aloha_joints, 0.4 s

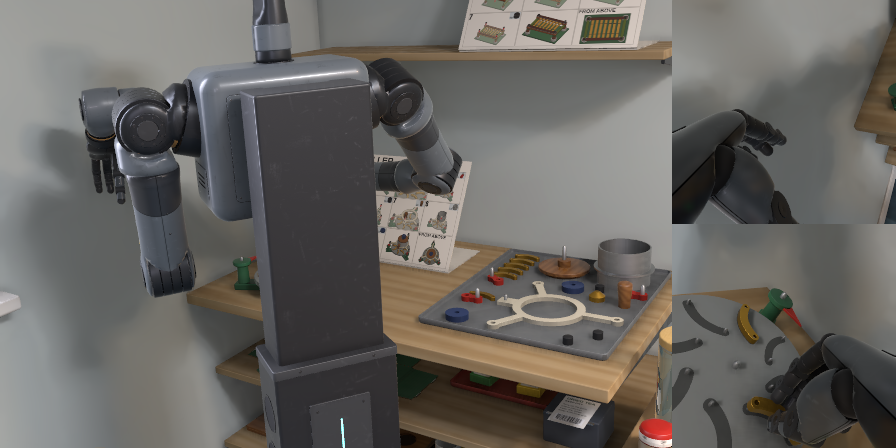R joints 26 40 -34 80 71 -52 -39, 601 -216 869, 0 1 -100, 57 82 1, 7, tips 16 34 125, 24 58 125, 6 57 125, -14 43 56. L joints 8 -2 1 144 -3 -114 -1, 433 259 1146, 0 0 -100, -100 0 0, 96, tips 17 13 122, 29 -106 123, 6 -107 125, -18 -107 121. Torso joints 796. Base. Camera -1263 365 1530, 91 -31 -29, -35 -94 -7
[0.139, -0.041, 0.012, 2.508, -0.057, -1.995, -0.019, 1.00, 0.017, 0.013, 0.122, 0.029, -0.106, 0.123, 0.006, -0.107, 0.125, -0.018, -0.107, 0.121, 0.453, 0.700, -0.597, 1.389, 1.239, -0.909, -0.678, 0.07, 0.016, 0.034, 0.125, 0.024, 0.058, 0.125, 0.006, 0.057, 0.125, -0.014, 0.043, 0.056, 0.796, 0.000, 0.000, 0.000]

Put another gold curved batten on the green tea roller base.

[0.140, -0.040, 0.011, 2.508, -0.058, -1.995, -0.019, 1.00, 0.017, 0.013, 0.122, 0.029, -0.106, 0.123, 0.006, -0.107, 0.125, -0.018, -0.107, 0.121, 0.445, 0.702, -0.597, 1.395, 1.235, -0.905, -0.677, 0.00, 0.017, 0.049, 0.120, 0.023, 0.051, 0.122, 0.006, 0.050, 0.122, -0.014, 0.043, 0.056, 0.796, 0.000, 0.000, 0.000]
